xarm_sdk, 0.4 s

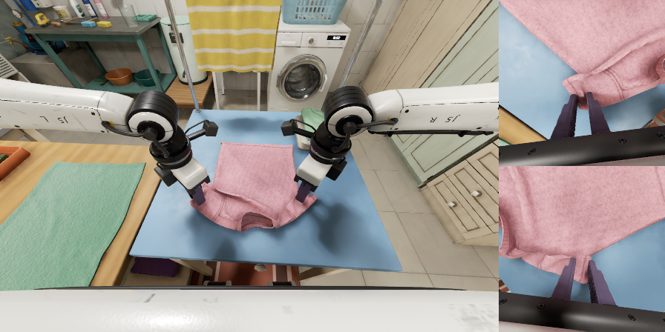R 370 -151 816, 0 0 -100, 77 -64 0, 24. L 359 145 815, 0 0 -100, -67 -74 0, 20. Base. Head 0 52. Camera 145 0 1228, 61 0 -79, 0 -100 0
right.set_servo_cartesian([369.7, -150.7, 816.1, -179.8, 0.2, 50.5])
right.set_gripper_position(163)
left.set_servo_cartesian([359.1, 144.6, 814.8, 179.9, 0.3, -42.3])
left.set_gripper_position(135)
base.move(0.0, 0.0, 0.0)
head.move(0.1, 52.1)

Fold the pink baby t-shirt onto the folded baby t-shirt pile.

right.set_servo_cartesian([366.1, -148.8, 814.3, -179.8, 0.1, 50.7])
right.set_gripper_position(43)
left.set_servo_cartesian([355.5, 141.4, 813.7, 179.7, -0.1, -42.7])
left.set_gripper_position(79)
